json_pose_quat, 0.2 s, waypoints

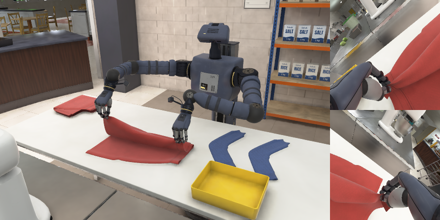R 676 -304 156, -1 0 -100, 99 13 -1, 0, tips 14 42 124, 22 54 126, 4 54 126, -13 47 121, -28 49 109. L 576 93 87, 0 0 -100, -99 -13 0, 0, tips 16 -37 125, 22 -53 126, 7 -52 125, -12 -47 122, -27 -49 110. Base. Camera 1552 787 783, -72 -57 -41, -61 79 -4
{"right": {"position": [0.676, -0.304, 0.156], "rotation": [0.003, -0.660, -0.751, 0.002], "gripper": 0.000, "thumb": [0.014, 0.042, 0.124], "index": [0.022, 0.054, 0.126], "middle": [0.004, 0.054, 0.126], "ring": [-0.013, 0.047, 0.121], "little": [-0.028, 0.049, 0.109]}, "left": {"position": [0.576, 0.093, 0.087], "rotation": [0.000, 0.753, -0.659, -0.001], "gripper": 0.000, "thumb": [0.016, -0.037, 0.125], "index": [0.022, -0.053, 0.126], "middle": [0.007, -0.052, 0.125], "ring": [-0.012, -0.047, 0.122], "little": [-0.027, -0.049, 0.110]}, "base": [0.000, 0.000, 0.000]}

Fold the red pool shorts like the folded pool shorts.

{"right": {"position": [0.694, -0.300, 0.135], "rotation": [0.001, -0.661, -0.751, 0.001], "thumb": [0.022, 0.085, 0.097], "index": [0.019, 0.028, 0.112], "middle": [0.005, 0.041, 0.119], "ring": [-0.012, 0.047, 0.122]}, "left": {"position": [0.581, 0.096, 0.078], "rotation": [0.000, 0.752, -0.659, -0.001], "thumb": [0.022, -0.081, 0.099], "index": [0.018, -0.026, 0.112], "middle": [0.005, -0.040, 0.119], "little": [-0.028, -0.049, 0.109]}}
